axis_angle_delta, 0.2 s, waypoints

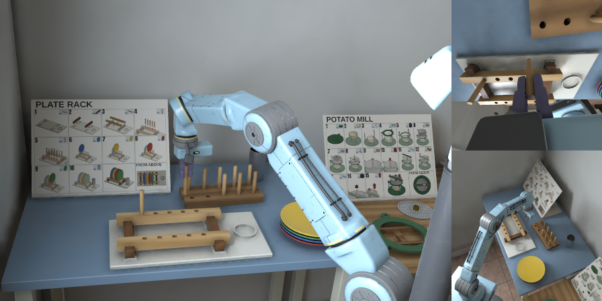R 680 -107 992, 0 0 -100, -51 -86 0, 10. Camera -153 886 1638, 52 -75 -40, -80 -59 6

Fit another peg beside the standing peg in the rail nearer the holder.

position: 0.4 5.2 1.0; rotation: -0.05 0.96 -0.28 0.1; gripper: 0.0
